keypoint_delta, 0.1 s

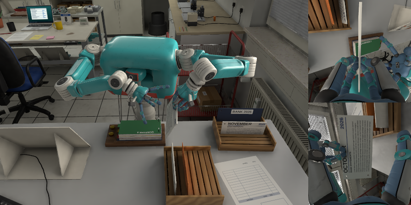R 6 601 830, 83 51 -24, -14 61 78, 126, tips 0 -95 107, 94 0 109, 0 95 108, -96 0 108. L 81 584 797, -45 88 13, -68 -25 -69, 4, tips 0 8 123, 9 0 123, 0 -9 123, -8 0 123. Base. Camera 1583, -1 57 82, 100 2 0

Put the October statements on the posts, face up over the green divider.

R525515492502498502501500501i501500499m500500500r500500500 L498501509496496506493497495t500491495i485500491m501513493r515500491 B500500500
